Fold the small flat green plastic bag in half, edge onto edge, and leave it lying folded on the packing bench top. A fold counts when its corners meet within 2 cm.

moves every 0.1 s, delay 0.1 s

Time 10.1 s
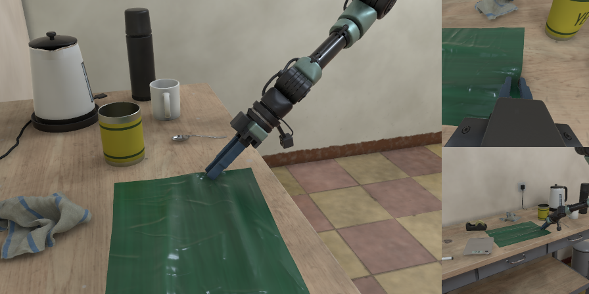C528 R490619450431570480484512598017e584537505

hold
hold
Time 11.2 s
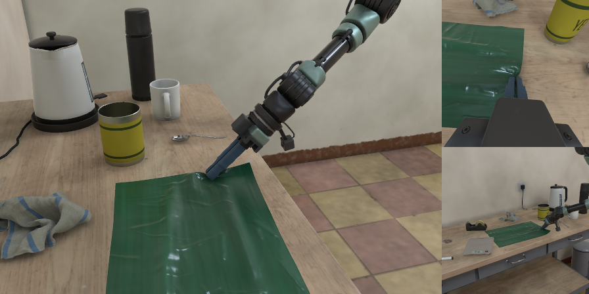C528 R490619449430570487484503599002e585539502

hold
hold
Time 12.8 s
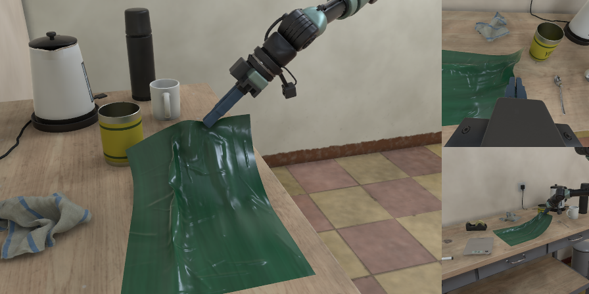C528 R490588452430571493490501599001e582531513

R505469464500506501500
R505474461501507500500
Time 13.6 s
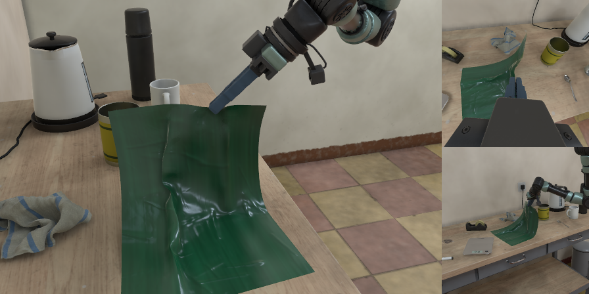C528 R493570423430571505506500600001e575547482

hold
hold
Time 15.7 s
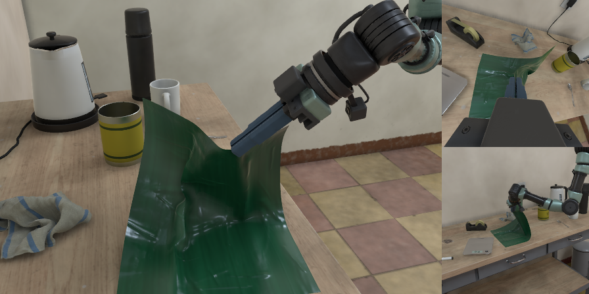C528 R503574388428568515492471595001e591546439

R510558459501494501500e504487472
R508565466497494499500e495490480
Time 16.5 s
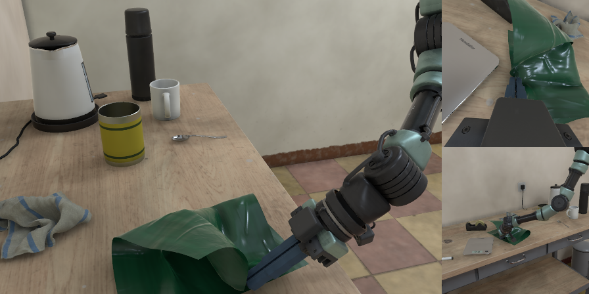C528 R506616369428569498478479595001e589542428

hold
hold
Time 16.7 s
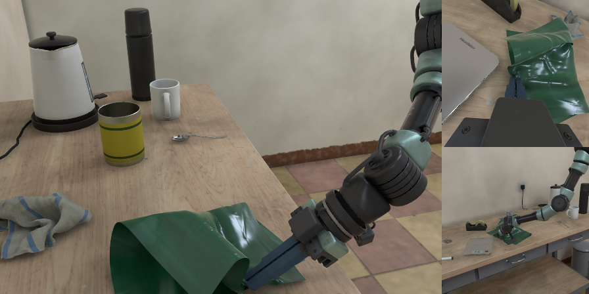C528 R506616369428569498478479595001e589542428

hold
hold
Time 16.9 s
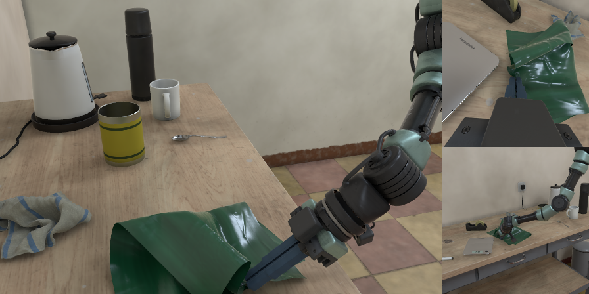C528 R506616369428569498478479595001e589542429

hold
hold
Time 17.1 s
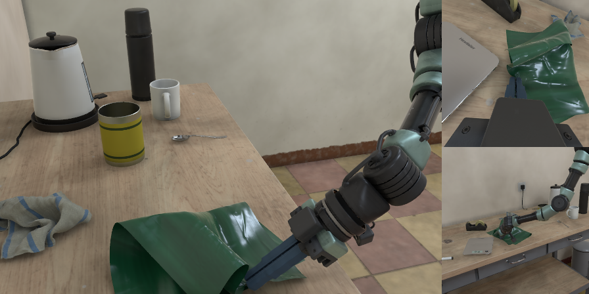C528 R506616369428569498478479595001e589542429

hold
hold
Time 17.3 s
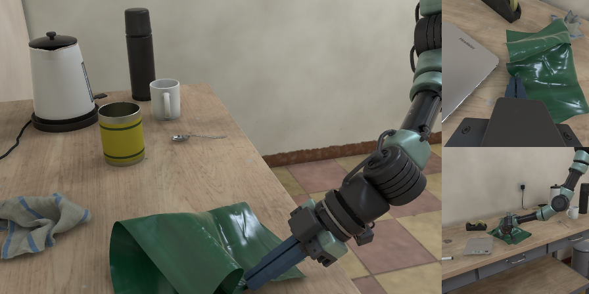C528 R506616369428569498478479595001e589542429

hold
hold
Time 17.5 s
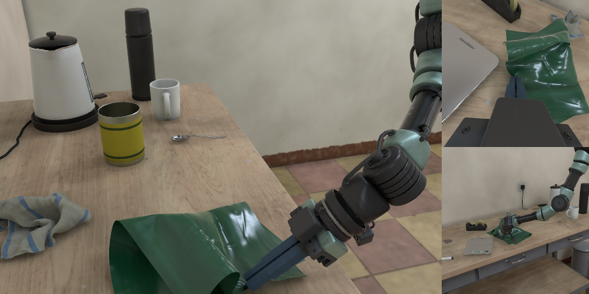C528 R506616369428569498478479595001e589542429

hold
hold
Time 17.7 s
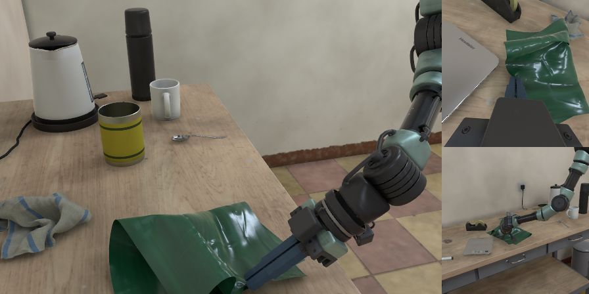C528 R506616369428569498478479595001e589542429

hold
hold
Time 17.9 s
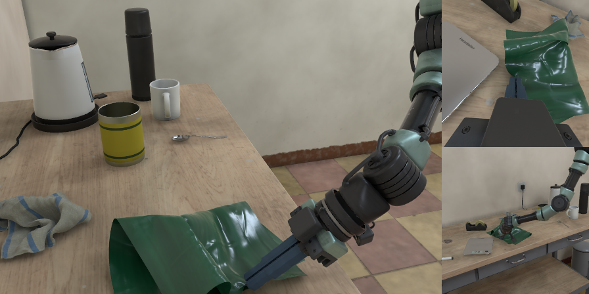C528 R506616369428569498478479595001e589542429

hold
hold
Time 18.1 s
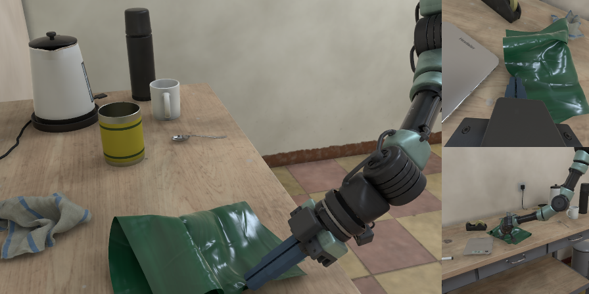C528 R506616369428569498478479595001e589542429

hold
hold
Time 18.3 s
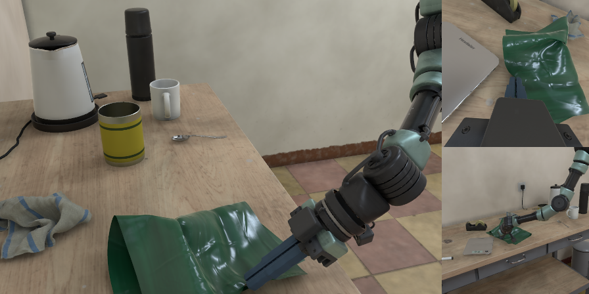C528 R506616369428569498478479595001e589542429

hold
hold
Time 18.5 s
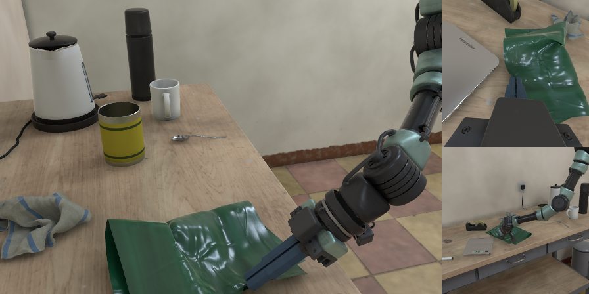C528 R506616369428569498478479595001e589542429

hold
hold
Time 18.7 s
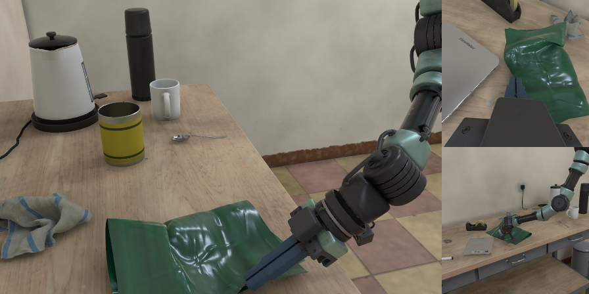C528 R506616369428569498478479595001e589542429

hold
hold
R501501505499495499500
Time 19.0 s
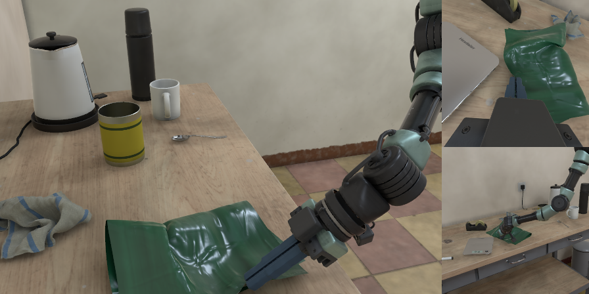C528 R506616369428569498478479595001e589542429

R501501510498489499500
R500501514497486499500
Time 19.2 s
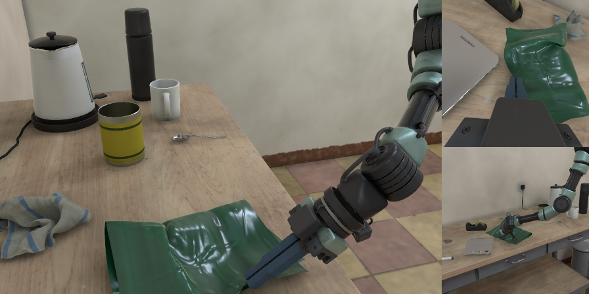C528 R506617370429570494473480594001e590544431

R501500514497485499500
R501499512497486499500
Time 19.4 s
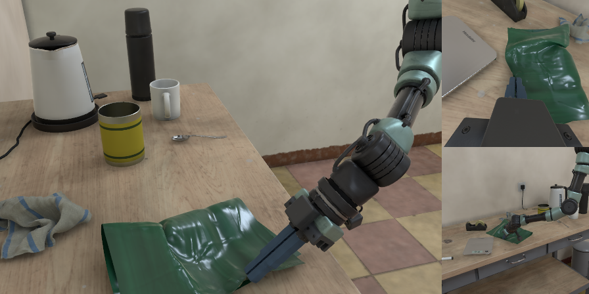C528 R507617373430570484462483591001e589547442

R501500509497488499500
R501501505499493499500
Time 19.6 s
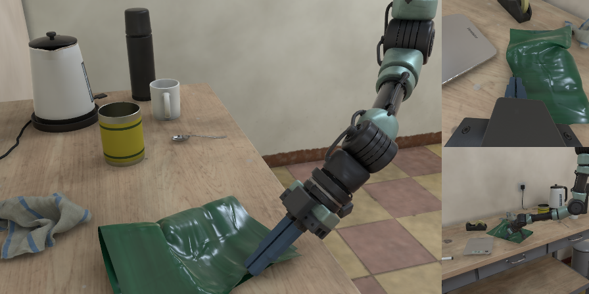C528 R507616376433570475453485587001e585550453

hold
hold
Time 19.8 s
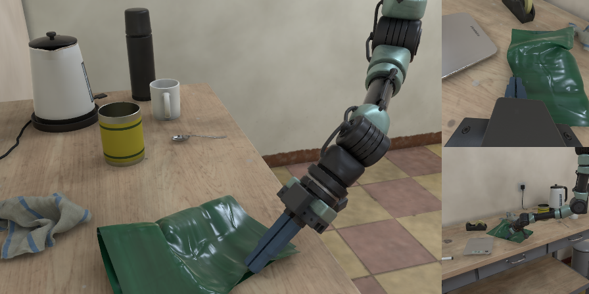C528 R507616377434570472449486585001e581550459

R500500501500500500500
R500500502500499500500
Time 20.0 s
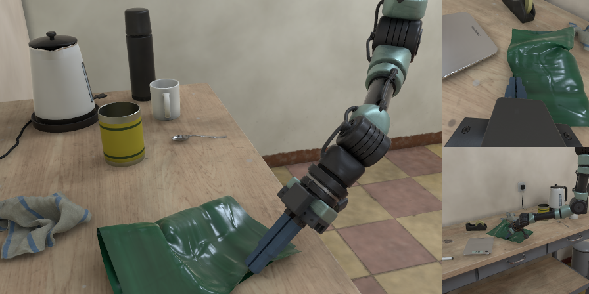C528 R507617377434570472449486585001e581550459

R500501503499496499500
R500501505498493499500
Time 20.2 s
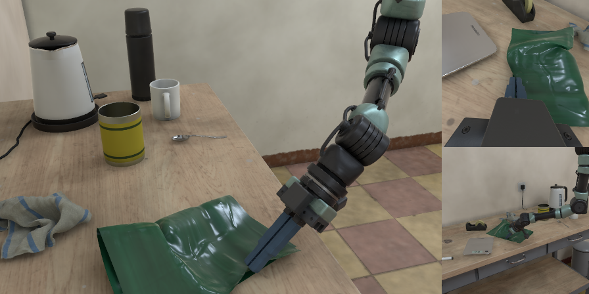C528 R507617377435570471448486584001e581550460

R500502507497491498500e485497525
R500503509497489497500
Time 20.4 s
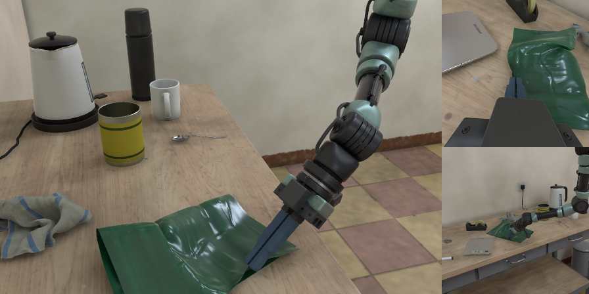C528 R507617378437570466443488581001e578550464

R500502509497490498500
R501501506498492499500
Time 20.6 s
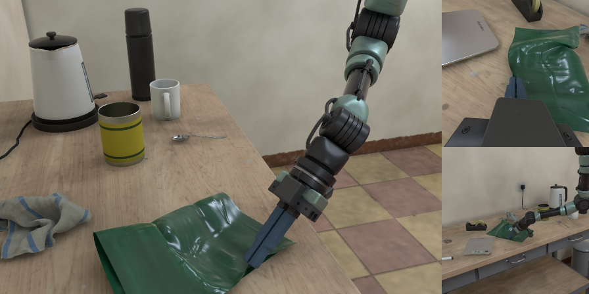C528 R507618381442571460436491576001e574549470

R501501503499496499500
hold
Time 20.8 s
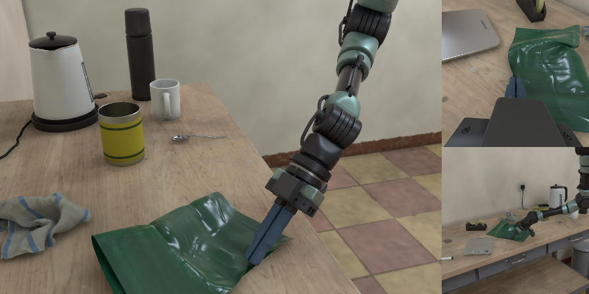C528 R508618382444570456432492573001e571548475

hold
R500500500500500500514
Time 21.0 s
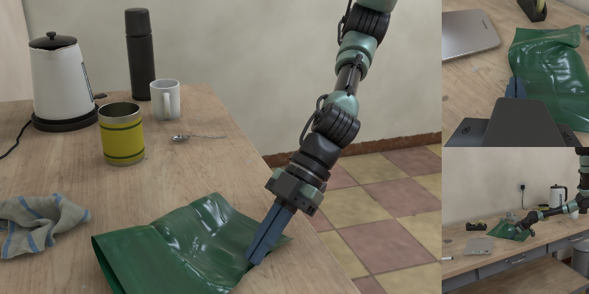C528 R508618382445570455432493573001e571547475

hold
hold
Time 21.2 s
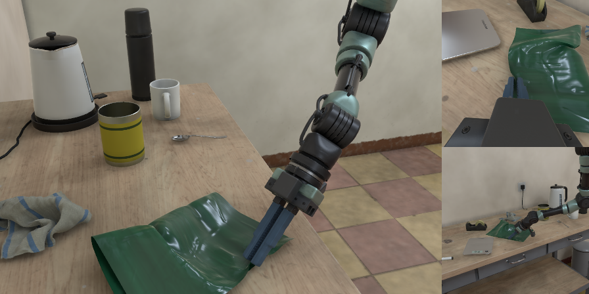C528 R508618382445570455432493573014e571547475

hold
hold
R500494500
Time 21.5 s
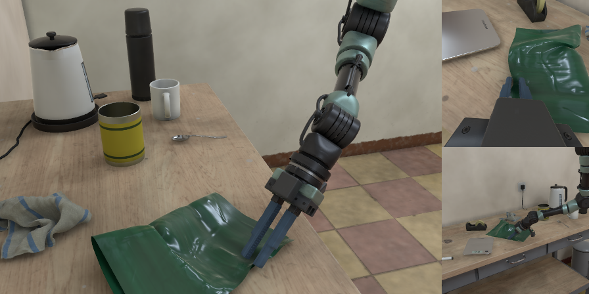C528 R508618382445570455432493573015e571547476

R500485500
R499474502
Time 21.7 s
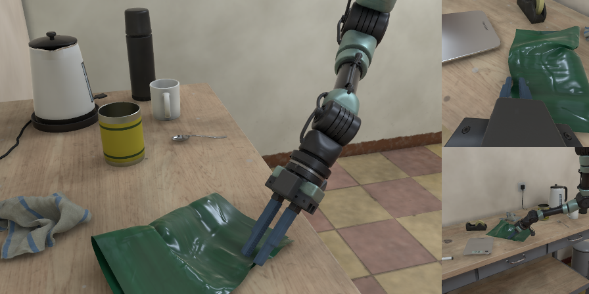C528 R508616382445570455432493573015e570547476

R499464504
R499463506
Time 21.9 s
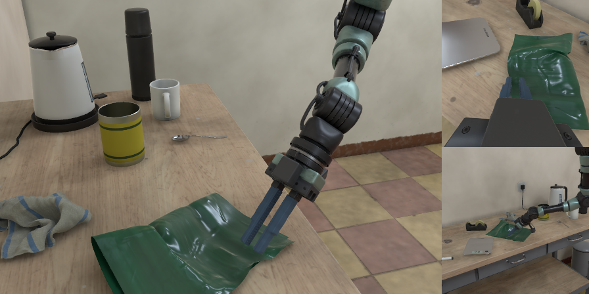C528 R507609382445570455432493573015e569546478

R499468507
R500478506
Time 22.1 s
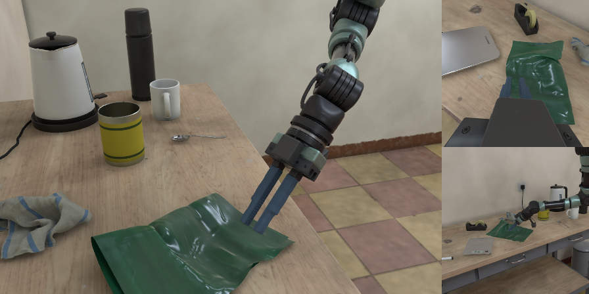C528 R507601384445570455432493573015e567545482

hold
hold
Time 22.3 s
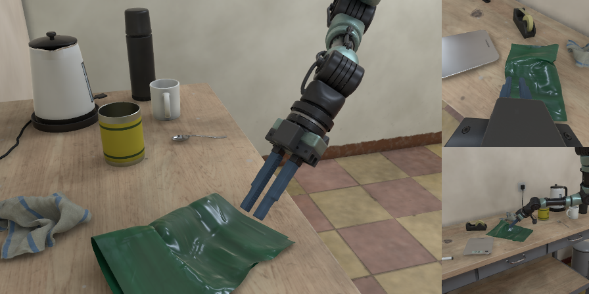C528 R508597385445570455432493573015e566544485

hold
hold
R495500505500501500500
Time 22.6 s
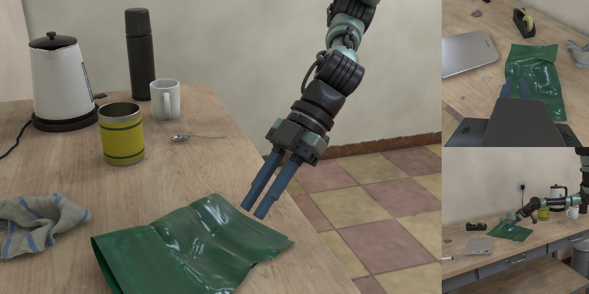C528 R508597385445570455432493573015e566544485

R489502512500501499496e500498507
R483504519499502499500
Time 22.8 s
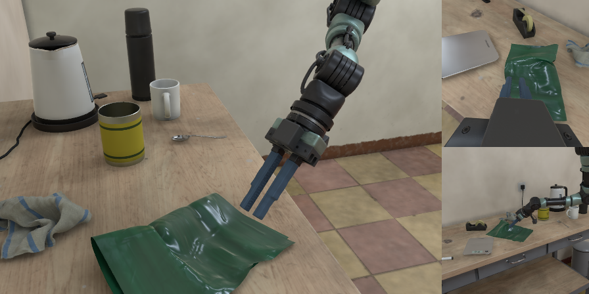C528 R507597386445570456432493573015e565544485

R479505525498503499497
R475508530498503499500
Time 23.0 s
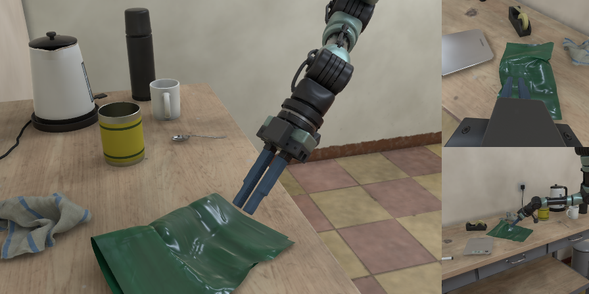C528 R503598390445571456433494574011e565543488

R471510534499503498500
R470512535499503498500
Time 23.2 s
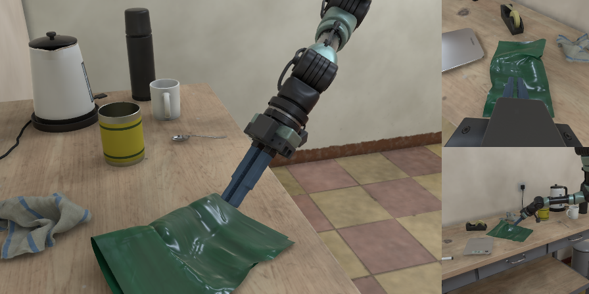C528 R498600396444570456435496576007e564541492

R471513534498503499493
R475513530498503499500
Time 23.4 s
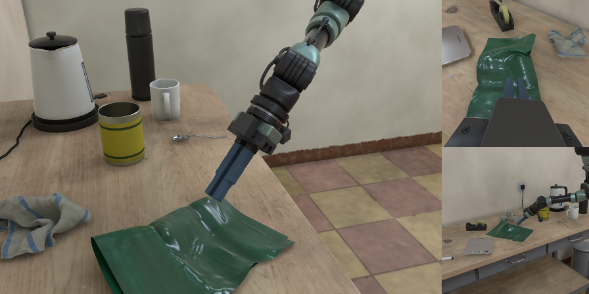C528 R491602404444571457437497577007e562538496

R480513524499503499500
R489517513
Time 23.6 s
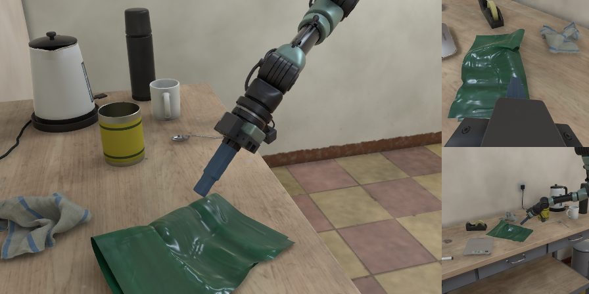C528 R486605411444571457439499579000e561536498

R497520504
R500517500
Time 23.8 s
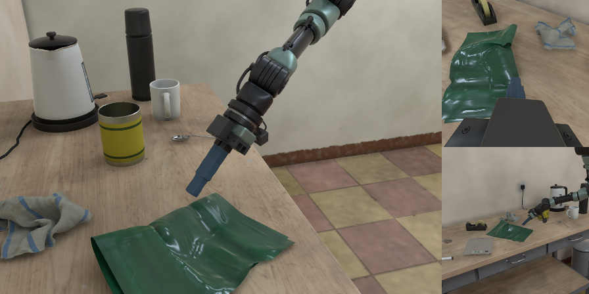C528 R483609415443571458440500580000e560536498

R499513501
R498510502
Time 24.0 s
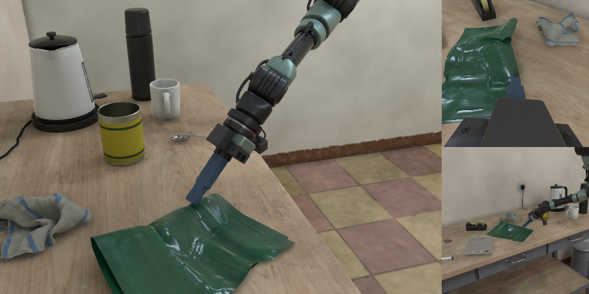C528 R483613415443571458440499580000e561537497

R497508503
R497507503
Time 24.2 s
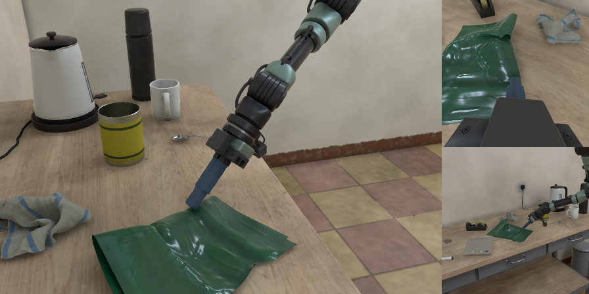C528 R482615416443571458440499580000e561538496

R497506503
R497506503
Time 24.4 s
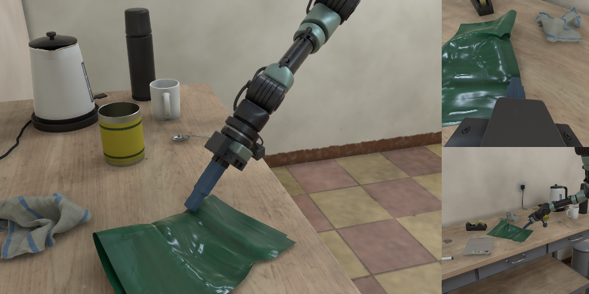C528 R482617416443571458440499580000e560538495

R498505502
R499503501
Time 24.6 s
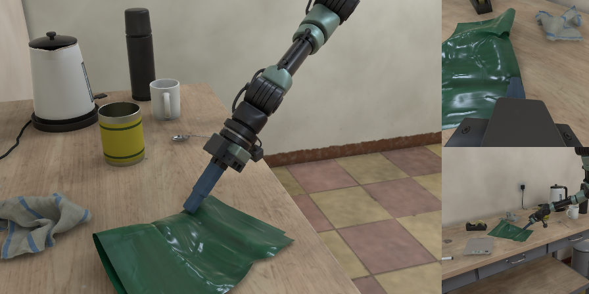C528 R481618417443571458440499580000e560538495

R500501500
hold
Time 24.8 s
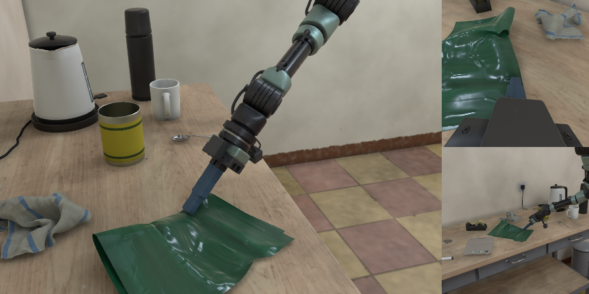C528 R481619417443571458440499580000e560538494

hold
R501493500
R501483499500500500528
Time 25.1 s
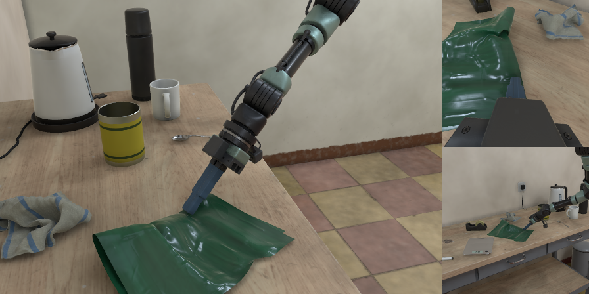C528 R481619417443571458440499580000e560538494

R501473498
R503465497500500500540
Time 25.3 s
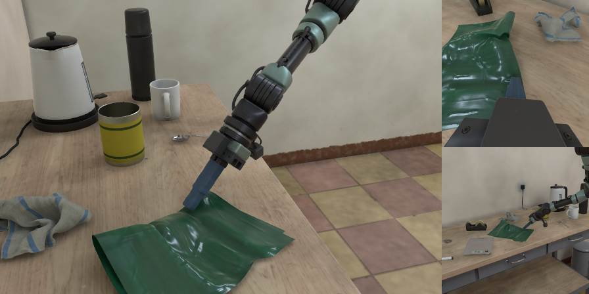C528 R481615417443571458440499580004e560537496

R505462495500500500540
R506464494500500500540
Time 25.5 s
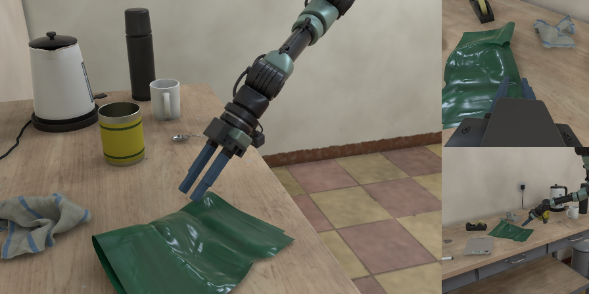C528 R482607416443571458440499580033e560535499

R506472494500500500532
R505481495
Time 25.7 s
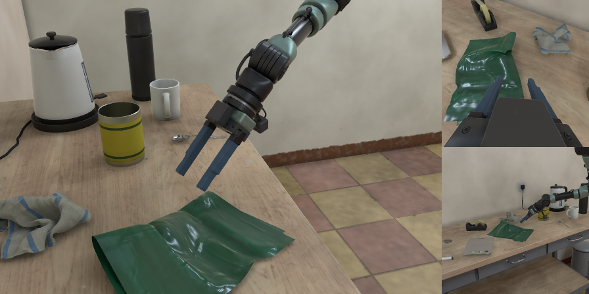C528 R483599415443571458440499580062e560533502

R502490497
hold
